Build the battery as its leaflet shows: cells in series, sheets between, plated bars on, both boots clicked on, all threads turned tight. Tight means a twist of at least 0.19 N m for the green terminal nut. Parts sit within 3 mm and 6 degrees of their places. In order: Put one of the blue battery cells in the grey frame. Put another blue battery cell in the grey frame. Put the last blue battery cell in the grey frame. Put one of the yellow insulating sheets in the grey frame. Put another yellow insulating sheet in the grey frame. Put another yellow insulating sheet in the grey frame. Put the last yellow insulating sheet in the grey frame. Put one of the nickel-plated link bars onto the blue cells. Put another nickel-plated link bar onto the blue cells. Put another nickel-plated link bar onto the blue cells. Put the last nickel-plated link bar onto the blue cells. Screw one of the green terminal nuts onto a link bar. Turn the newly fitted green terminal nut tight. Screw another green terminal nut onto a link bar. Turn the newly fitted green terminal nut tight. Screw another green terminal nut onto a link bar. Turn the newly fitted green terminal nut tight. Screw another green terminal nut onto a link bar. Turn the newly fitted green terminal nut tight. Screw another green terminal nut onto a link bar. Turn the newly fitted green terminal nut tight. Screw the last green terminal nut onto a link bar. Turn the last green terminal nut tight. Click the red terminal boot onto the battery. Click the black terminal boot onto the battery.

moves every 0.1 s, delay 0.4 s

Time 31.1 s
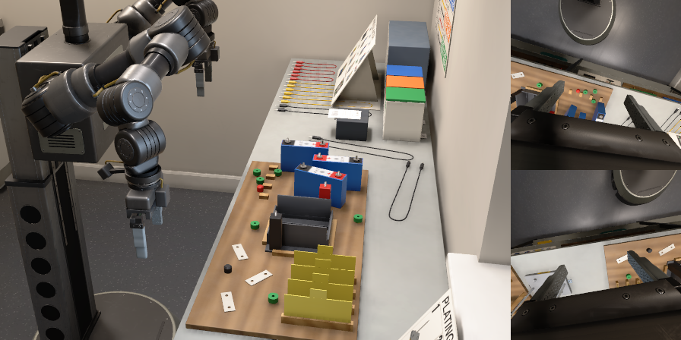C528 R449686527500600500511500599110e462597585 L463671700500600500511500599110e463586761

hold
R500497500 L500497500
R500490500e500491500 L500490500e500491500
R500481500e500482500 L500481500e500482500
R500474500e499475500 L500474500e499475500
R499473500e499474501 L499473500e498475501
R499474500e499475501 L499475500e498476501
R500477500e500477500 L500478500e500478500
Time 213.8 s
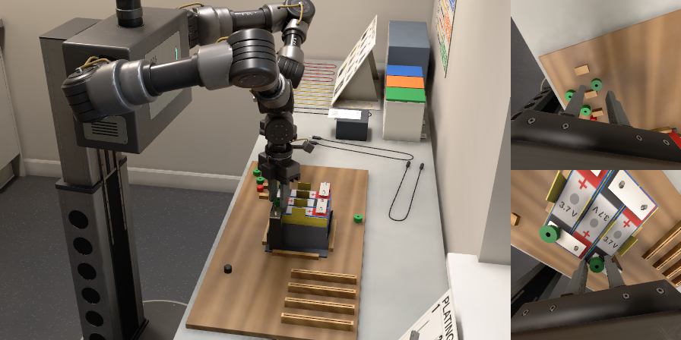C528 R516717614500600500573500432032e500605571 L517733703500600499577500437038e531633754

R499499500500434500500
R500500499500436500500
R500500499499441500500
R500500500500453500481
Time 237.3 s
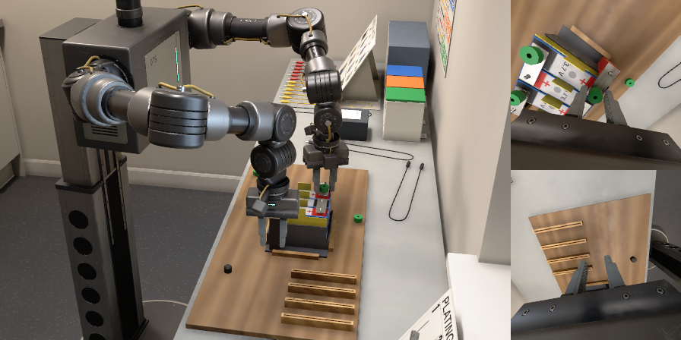C528 R511705551500600500401500511032e469613515 L546717630500600501595500532031e536624685

L500500500500522500500e499493498
L500499500500549500500
L500500500500560500500
L500500500500565500500e497484496
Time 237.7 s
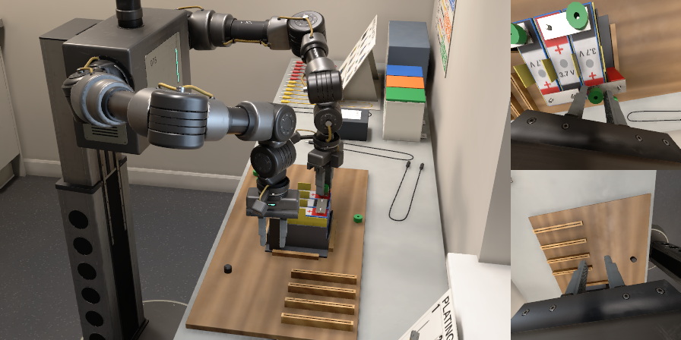C528 R512705551500600500401500511032e469613515 L546717630500600501553499585031e536626685

L500500500500565501500
L500500500500565501500
L500499500500564501500e495483493
L500499500500566500500
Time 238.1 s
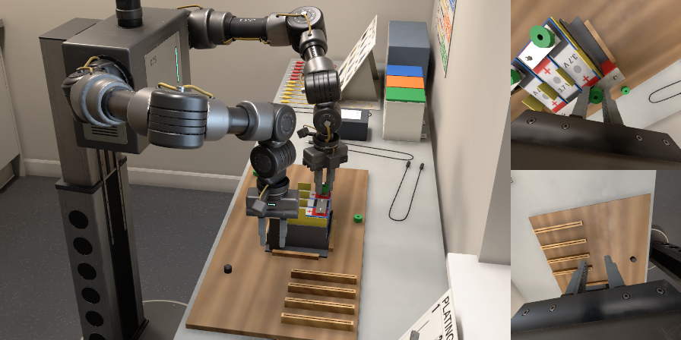C528 R511705551500600500401500511032e469613515 L546717630501600501593499537023e535623684

L500499500500565500500
L500499500500565500500e496491494
L500499500501565500500e499498499
L500499500501565500500e500501500
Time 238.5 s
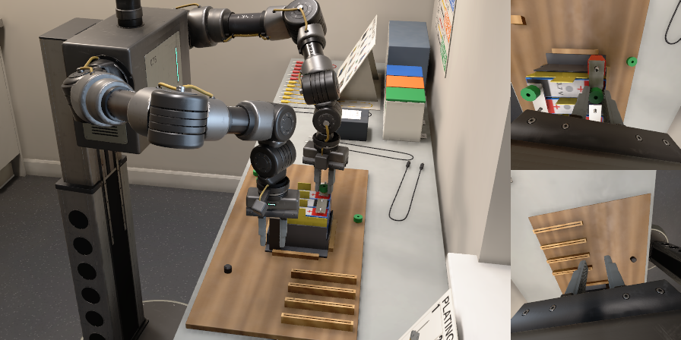C528 R511705551500600500401500511032e469613515 L546717630500600500589500454023e534617682

L500499500501564501500e500501500
L500499500501564500500e499499498
L500499500501565500500e500501499
L500499500501565500500
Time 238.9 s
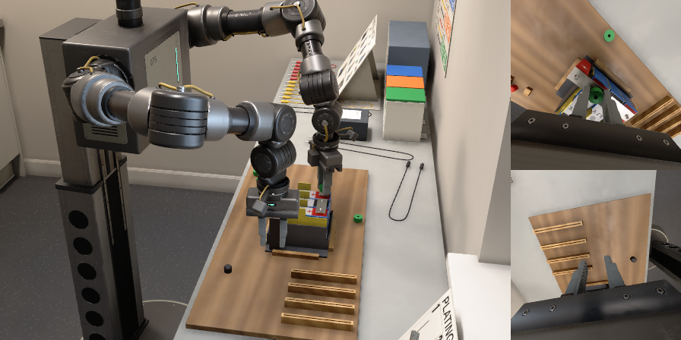C528 R512705551500600500401500511032e469613515 L546717630500600500521500402023e533613680

L500499500501565500500e499498499
L500499500501566500500e499499499
L500499500501565500500e499498499
L500499500501565500500e499499498
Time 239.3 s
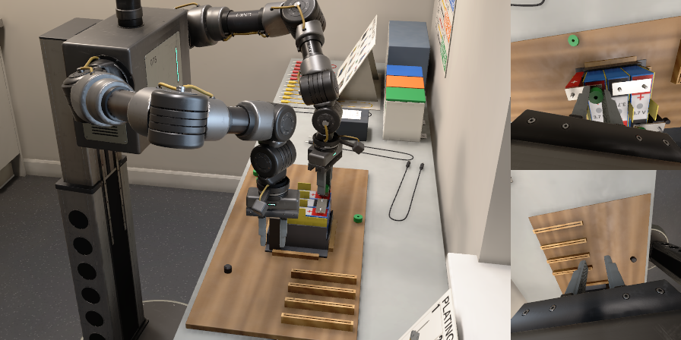C528 R512705551500600500401500511032e469613515 L546717630500600500440500420023e533614680

L500499501500565500500e500499500
L500499501500564500500e500500500
L500499501500565500500e500499500
L500499501501565500500
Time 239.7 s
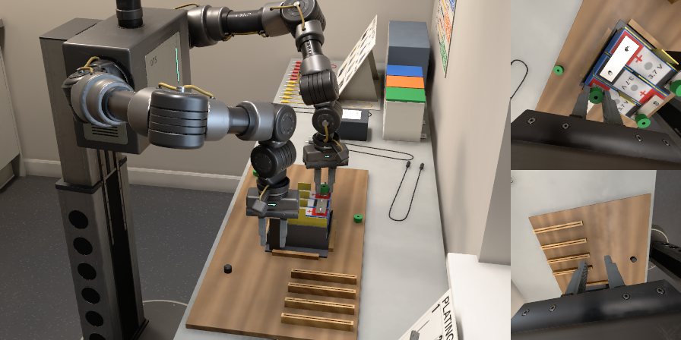C528 R512705551500600500401500511032e469613515 L546717630500600500400500494023e533613680

L500499501500564500500
L500499501500560500500
L500499500501551500500
L500499500501531500500
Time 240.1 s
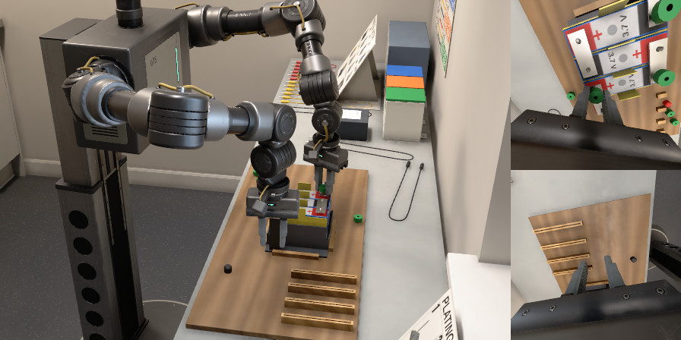C528 R512705551500600500401500511032e469613515 L546717630500600500430500572023e532613680

L500499500500513500500
hold
hold
hold
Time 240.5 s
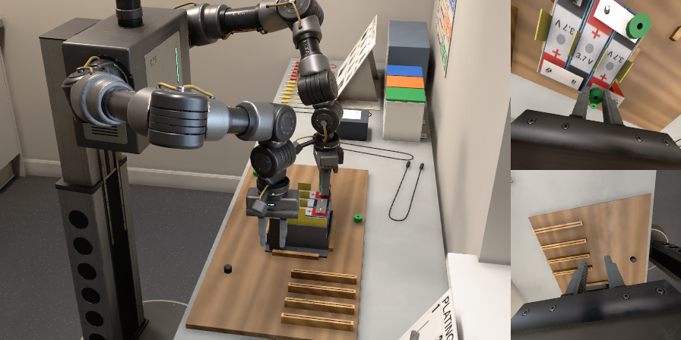C528 R511705551500600500401500511032e469613515 L546717630500600500497500600023e530609677

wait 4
L500497501500482500510
L500495501500463500508
L500495500500447500500
L498498500500441500500
L499501500500438500500
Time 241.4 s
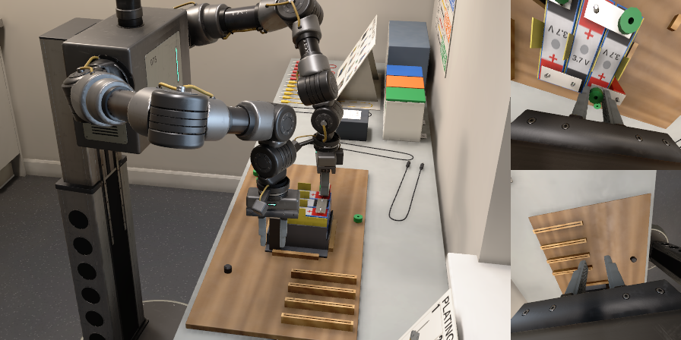C528 R512705551500600500401500511032e469613515 L546717630500600500503500600023e530608677

L500500500500436500500
L500500500500435500500
L500500501500435500500
L500500500500436500500
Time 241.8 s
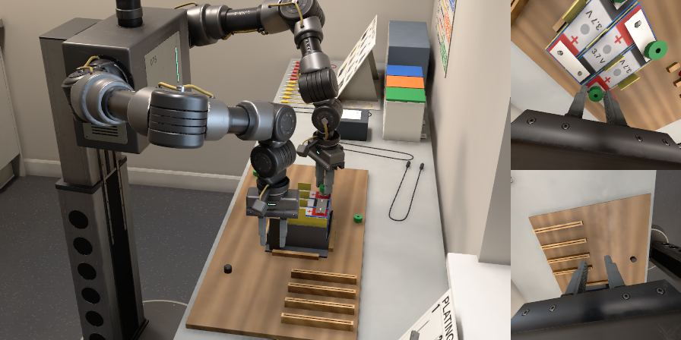C528 R511705551500600500401500511032e469613515 L546716630500600500445500584031e532611680

L500500500500436500500
L500500500500436500500
L500500500500436500500e502507504
L500501500500436500500e501503502
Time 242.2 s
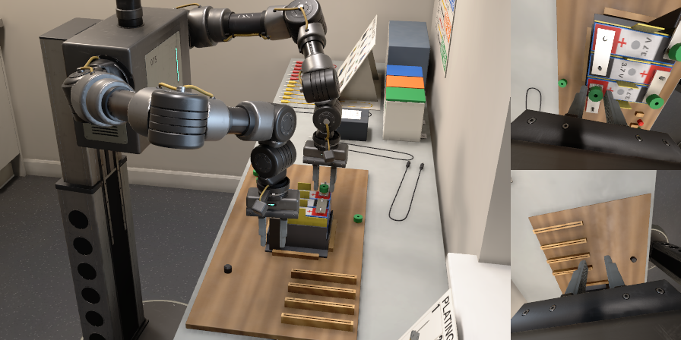C528 R512705551500600500401500511032e469613515 L546716630500600500401500513031e534618683

L500500500500436500500e500500500
L499500500500435500500e500500500
L500500501501436500500e500498500
L500500501501436500500e500498500
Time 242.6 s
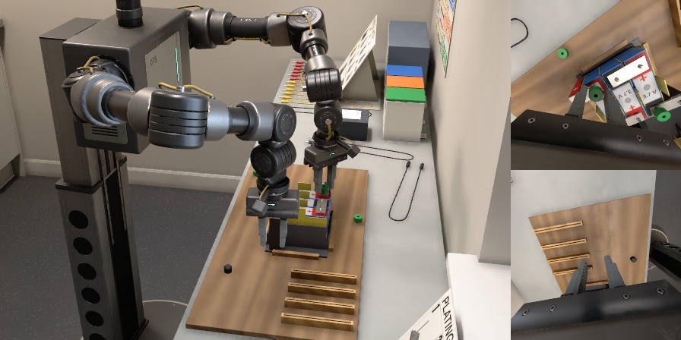C528 R512705551500600500401500511032e469613515 L546716630500600500425500434031e536623685

L500499500500435500500e500500500
L499499500500435499500e500500500
L500500500500436500500e500501500
L500500500500435500500e500499500
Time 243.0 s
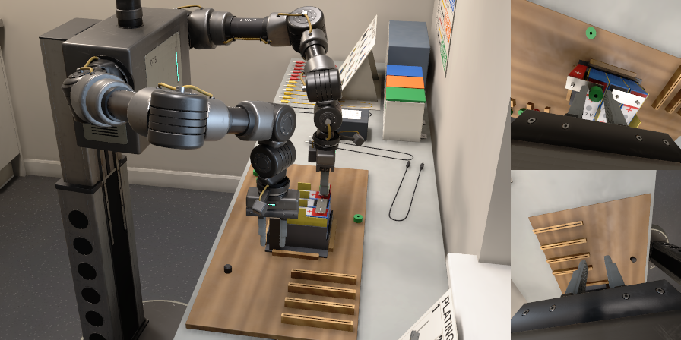C528 R511705551500600500401500511032e469613515 L546716630500600500501500400031e536623685

L500500500500436500500e500501500
L500500501500436500500e500501500
L500500501500436500500e500500500
L500500500500436500500e500500500
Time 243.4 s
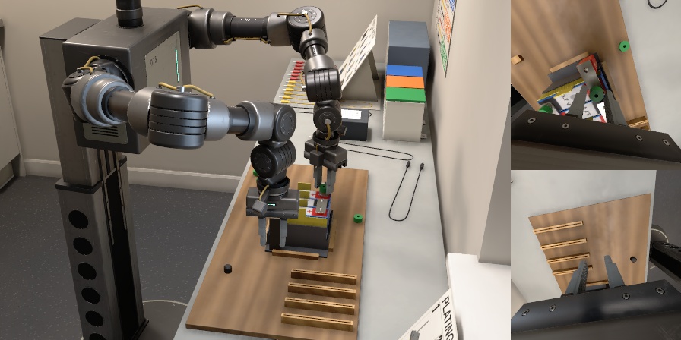C528 R511705551500600500401500511032e469613515 L546716630500600500576500436031e536623685

L499499500500436500500e499498498
L499500500500441500500
L500499500500453500481e501502502
L500500500500487500500
